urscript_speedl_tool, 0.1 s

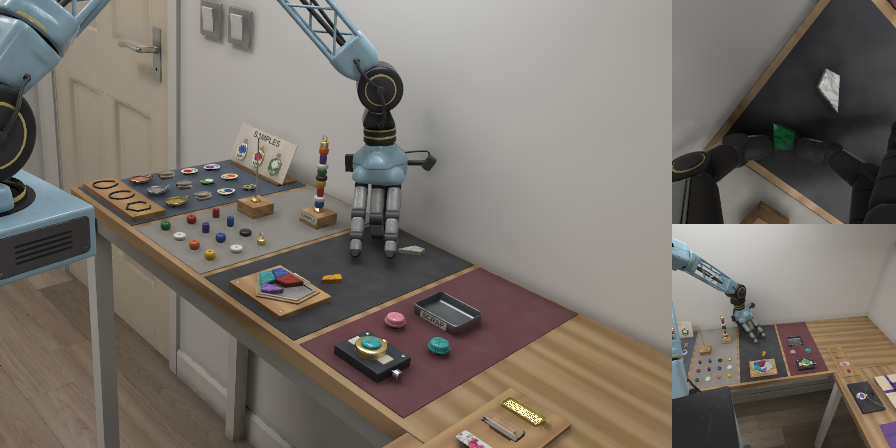R 134 530 1211, 12 99 -4, -18 -2 -98, 29, tips 0 -27 158, 30 125 157, 0 25 160, -30 125 156. Base. Camera 539, 4 39 92, 100 -9 0

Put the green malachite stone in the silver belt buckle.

speedl(in_tool([0.001, 0.004, 0.006, 0.00, 0.00, 0.00]), a=5)
rq_move(209)
set_thumb([0.000, 0.025, -0.004])
set_index([0.000, 0.000, 0.000])
set_middle([0.000, -0.009, -0.003])
set_ring([0.000, 0.000, 0.000])
set_base([0.000, 0.000, 0.00])
